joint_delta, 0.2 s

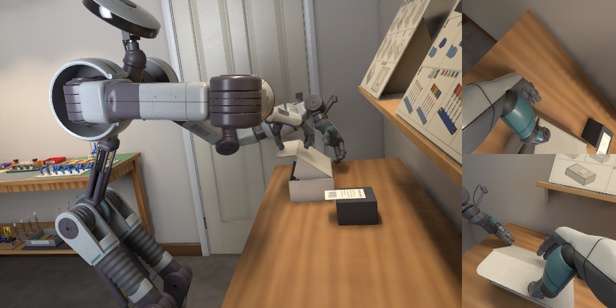R joints 112 22 -96 123 38 -76 114, 599 188 188, 5 38 -92, 100 3 6, 69, tips 21 13 153, 30 102 155, 6 103 155. L joints 53 43 -6 85 80 -91 74, 740 373 105, -9 -93 -35, -50 -26 83, 69, tips 21 -13 153, 30 -102 155, 6 -103 155. Torso joints 449. Base. Camera 706 -1168 495, -24 94 -23, 97 22 -13

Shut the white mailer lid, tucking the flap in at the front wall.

R500500499500498501500498t499502500i500500500m500500500 L558491457442506431544499t500500500i500500500m500501499 B500500500
